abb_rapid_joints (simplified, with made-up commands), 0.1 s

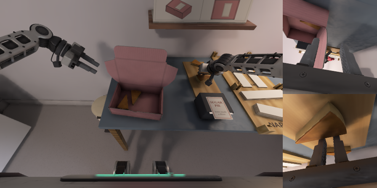R joints 86 48 -120 70 65 -31 55, 619 -385 36, 58 -9 -81, 16 99 0, 15. L joints 74 52 -77 71 124 -74 -78, 524 224 159, 1 -70 -71, 100 2 0, 42. Torso joints 405. Base. Head 0 53. Camera 114 0 489, 60 0 -80, 0 -100 0
T_ROB_R: MoveAbsJ [86.0,48.0,-120.0,70.1,65.1,-30.6,55.0], v10, fine, tool0;
T_ROB_R: g_MoveTo 14.9;
T_ROB_L: MoveAbsJ [73.9,51.8,-77.3,71.4,124.2,-73.9,-77.9], v10, fine, tool0;
T_ROB_L: g_MoveTo 41.6;
Set_torso [404.8];
Set_base [0.0,0.0,0.0];
Set_head [-0.1,53.0];

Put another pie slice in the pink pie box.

T_ROB_R: MoveAbsJ [88.5,50.0,-121.3,74.6,68.9,-34.4,52.7], v200, fine, tool0;
T_ROB_L: MoveAbsJ [74.0,51.8,-77.3,71.4,124.1,-73.9,-77.8], v10, fine, tool0;
Set_torso [403.9];
